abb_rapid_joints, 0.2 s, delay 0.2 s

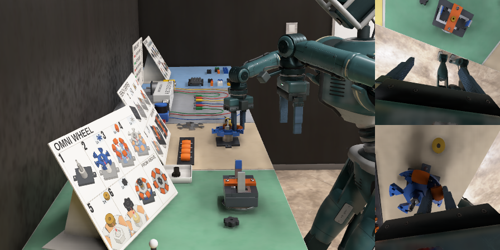R joints 91 89 -104 119 83 -78 99, 337 -405 907, 0 0 -100, -93 -38 0, 26. L joints 115 67 -93 126 -71 100 -119, 339 259 1088, 0 0 -100, 0 -100 0, 110. Torso joints 406. Base. Camera 778 1640 1454, -11 -96 -25, -99 12 -2
T_ROB_R: MoveAbsJ [90.5,89.0,-103.6,119.3,83.4,-78.5,98.8], vmax, fine, tool0;
T_ROB_R: g_MoveTo 26.3;
T_ROB_L: MoveAbsJ [114.6,67.0,-93.2,126.1,-70.6,99.8,-119.3], vmax, fine, tool0;
T_ROB_L: g_MoveTo 110.0;
Set_torso [405.8];
Set_base [0.0,0.0,0.0];

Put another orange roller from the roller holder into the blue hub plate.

T_ROB_R: MoveAbsJ [90.4,89.2,-103.7,119.4,83.3,-78.3,98.8], vmax, fine, tool0;
T_ROB_R: g_MoveTo 38.3;
T_ROB_L: MoveAbsJ [114.6,66.9,-93.2,126.0,-70.6,99.8,-119.4], vmax, fine, tool0;
